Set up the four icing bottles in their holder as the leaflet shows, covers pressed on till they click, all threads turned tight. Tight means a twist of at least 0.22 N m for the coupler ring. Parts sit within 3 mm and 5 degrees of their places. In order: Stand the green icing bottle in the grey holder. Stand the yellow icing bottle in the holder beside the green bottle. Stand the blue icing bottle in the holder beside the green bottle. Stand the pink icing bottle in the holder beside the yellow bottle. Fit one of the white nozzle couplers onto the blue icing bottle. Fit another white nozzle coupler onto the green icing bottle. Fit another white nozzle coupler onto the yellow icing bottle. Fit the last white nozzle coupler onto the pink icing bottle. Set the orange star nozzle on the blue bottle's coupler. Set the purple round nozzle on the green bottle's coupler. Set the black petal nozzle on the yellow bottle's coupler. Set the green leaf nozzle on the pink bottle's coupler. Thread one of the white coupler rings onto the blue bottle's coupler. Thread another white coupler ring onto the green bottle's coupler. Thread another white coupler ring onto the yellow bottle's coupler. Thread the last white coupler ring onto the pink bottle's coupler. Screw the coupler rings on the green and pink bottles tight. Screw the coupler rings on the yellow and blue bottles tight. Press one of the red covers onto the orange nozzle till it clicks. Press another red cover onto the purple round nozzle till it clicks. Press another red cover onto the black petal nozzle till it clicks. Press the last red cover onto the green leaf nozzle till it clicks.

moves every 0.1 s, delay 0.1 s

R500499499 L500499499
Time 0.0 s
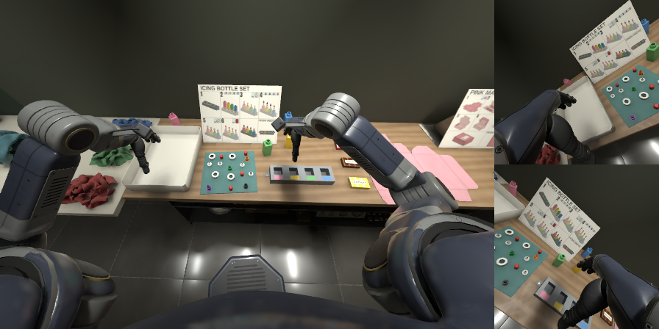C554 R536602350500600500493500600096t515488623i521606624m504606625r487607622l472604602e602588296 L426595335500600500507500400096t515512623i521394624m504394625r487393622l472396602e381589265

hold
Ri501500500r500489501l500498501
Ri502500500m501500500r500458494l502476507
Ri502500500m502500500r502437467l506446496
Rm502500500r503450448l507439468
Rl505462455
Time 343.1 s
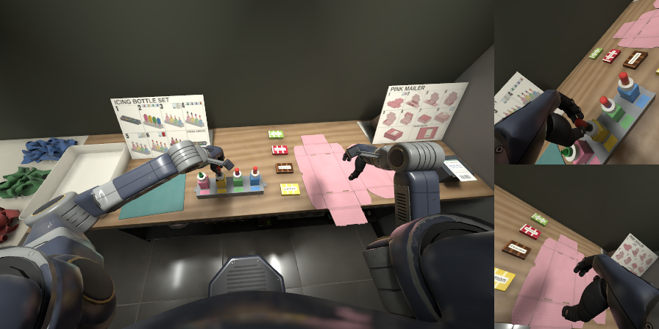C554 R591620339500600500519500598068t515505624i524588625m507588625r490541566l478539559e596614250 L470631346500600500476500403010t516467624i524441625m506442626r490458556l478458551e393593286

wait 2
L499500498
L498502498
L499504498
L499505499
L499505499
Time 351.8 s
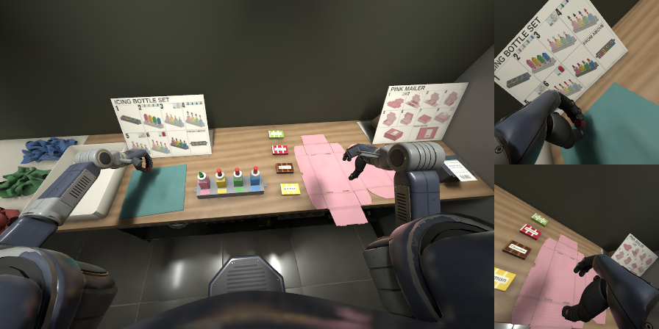C554 R591620339500600500519500598068t515505624i524588625m507588625r490541566l478539559e596614251 L390648360499600500492500400010t515468624i523444625m506441625r490460561l479460556e378588256

L546475489
L547478488r500499497l500499498
L548480488
L549482488e502500512
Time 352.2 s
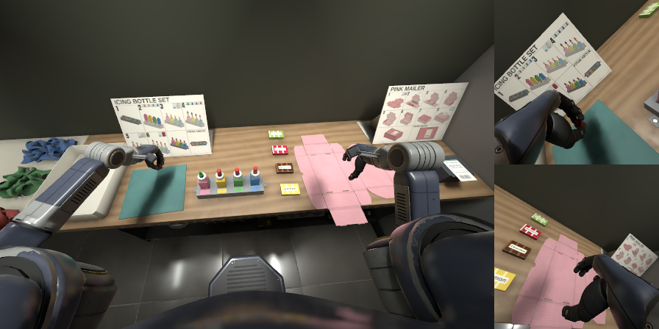C554 R591620339500600500519500598068t515505624i524588625m507588625r490541566l478539559e596614250 L411637355500600500492500400010t515468624i524444625m506441625r490460558l479460553e378588257

L549484488r499499499l500499498e503500516
L549486488e506503520
L550488488500499500500e509505524
L548491488i499505498r500498499e511505526
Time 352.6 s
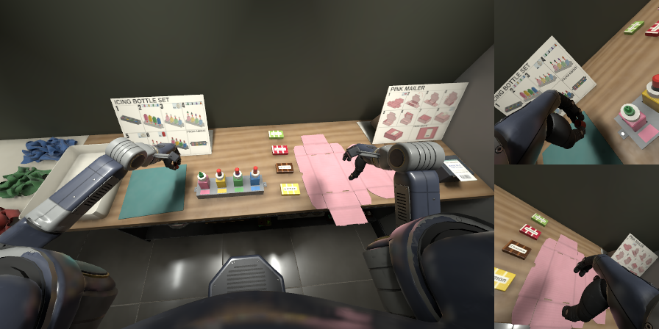C554 R591620339500600500519500598068t515505624i524588625m507588625r490541566l478539559e596614251 L430631351500600500493500400010t515468624i524444625m506441625r490459557l478459551e379588262

L544494488e513506526
L533499490e511506520
L522503494
L511505497
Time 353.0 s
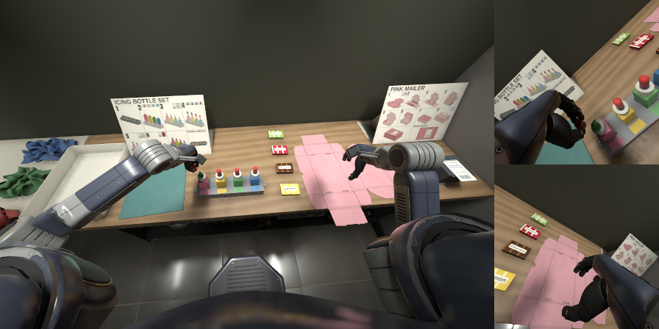C554 R591620339500600500519500598068t515505624i524588625m507588625r490541566l478539559e595614250 L449629346500600500494500400010t515468624i524444625m506441625r490457556l478459551e385591273

L503504498
hold
hold
hold
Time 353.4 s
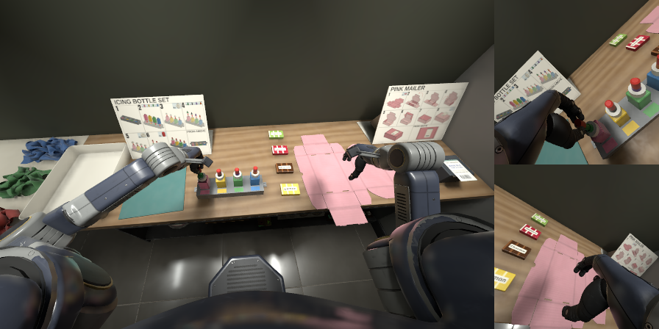C554 R591620339500600500519500598068t515505624i524588625m507588625r490541566l478539559e596614250 L451631345500600500493500400010t515468624i524444625m506441625r490457556l478459551e386592273

L500500499
hold
hold
L499501499
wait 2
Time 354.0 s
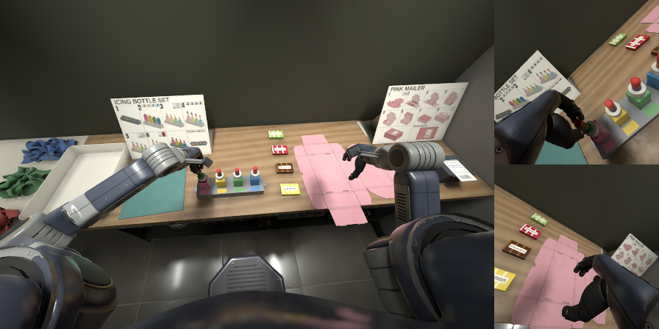C554 R591620339500600500519500598068t515505624i524588625m507588625r490541566l478539559e596614250 L451631345500600500493500400010t515468624i524444625m506441625r490457556l478459551e386592273

hold
L500500498
L501501498
L501502498
L500504498
L499505499
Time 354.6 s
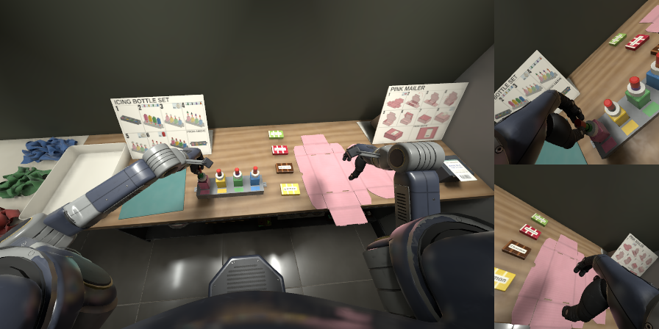C554 R591620339500600500519500598068t515505624i524588625m507588625r490541566l478539559e596614250 L451632345500600500493500400010t515468624i524444625m506441625r490457556l478459551e386593272

L499505499
L500505499
L500505499
L500505499
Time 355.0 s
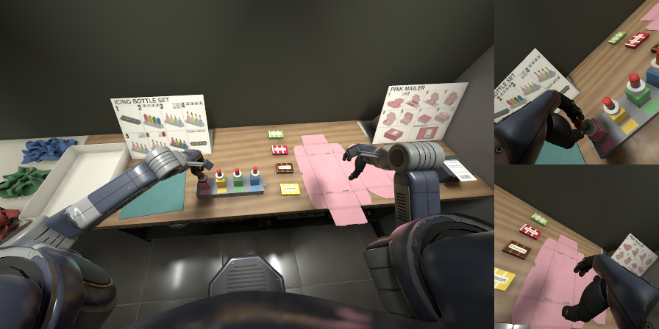C554 R591620339500600500519500598068t515505624i524588625m507588625r490541566l478539559e596614250 L451634345500600500493500400010t515468624i524444625m506441625r490457556l478459551e386594272

L500504499
hold
hold
L500501499
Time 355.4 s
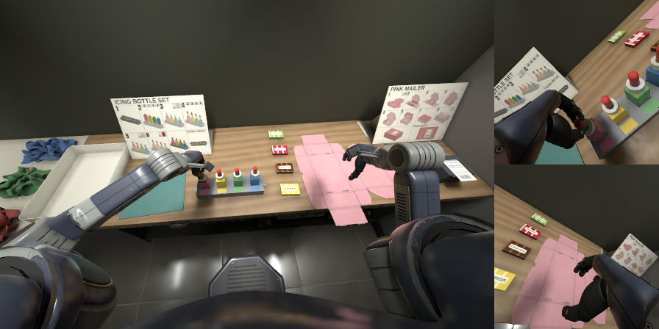C554 R591620339500600500519500598068t515505624i524588625m507588625r490541566l478539559e596614250 L451636345500600500493500400010t515468624i524444625m506441625r490457556l478459551e386595271

L500502499t502481494i498508497m500509497r500500501l500500501
L499503499t504471488i497513495m499513494
L499504499t504469486i497515494m499515493
L499506499t504469486r500500499
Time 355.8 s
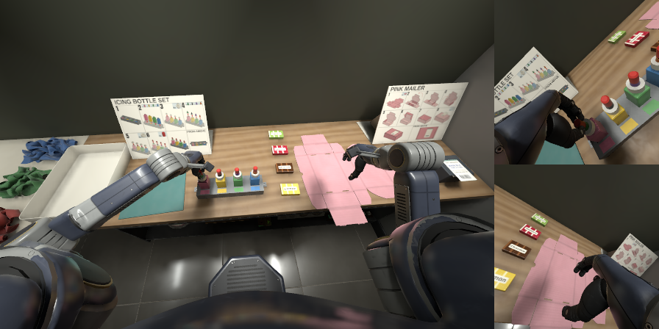C554 R591620339500600500519500598068t515505624i524588625m507588625r490541566l478539559e596614251 L451636345500600501493501400007t516466623i524445625m505442625r490457557l478459552e386595271

L499508499i496515494l500500499
L499510499t503471487m500516492
L499512499
Lt503470486i496516493m499515493
